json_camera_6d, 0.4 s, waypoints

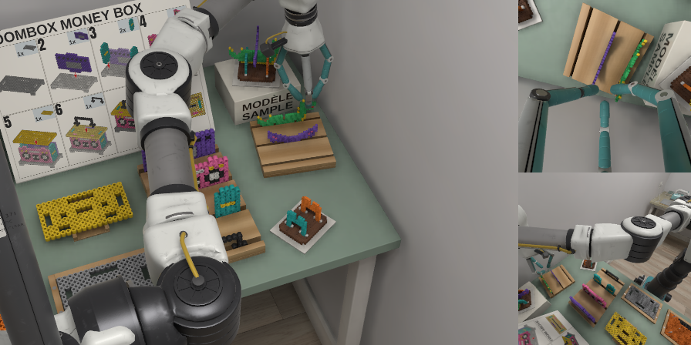R 96 -150 1733, 9 66 74, -8 -74 67, 20, tips 0 -16 199, 14 8 199, -14 8 199. Base. Camera 2101, 1 -66 -75
{"arm": {"position": [0.096, -0.150, 1.733], "rotation": [-0.992, 0.121, 0.018, -0.078, -0.738, 0.670], "gripper": 0.020, "thumb": [0.000, -0.016, 0.199], "index": [0.014, 0.008, 0.199], "middle": [-0.014, 0.008, 0.199]}, "base": [0.000, 0.000, 0.000]}

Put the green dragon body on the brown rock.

{"arm": {"position": [0.093, -0.168, 1.770], "rotation": [-0.973, 0.222, -0.061, -0.209, -0.738, 0.642], "gripper": 0.020, "thumb": [0.000, -0.017, 0.199], "index": [0.014, 0.009, 0.199], "middle": [-0.014, 0.009, 0.199]}, "base": [0.000, 0.000, 0.000]}
